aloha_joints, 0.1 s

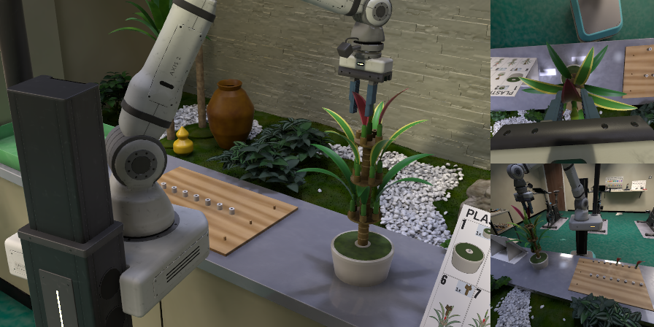R joints 41 22 91 -4 72 150, 442 -353 460, -10 1 -99, 17 99 0, 29. Torso joints 484. Base. Camera -988 -831 999, 80 44 -41, 47 -88 -2
[0.721, 0.381, 1.584, -0.062, 1.265, 2.614, 0.26, 0.484, 0.000, 0.000, 0.000]

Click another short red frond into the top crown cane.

[0.721, 0.383, 1.578, -0.057, 1.271, 2.612, 0.00, 0.484, 0.000, 0.000, 0.000]
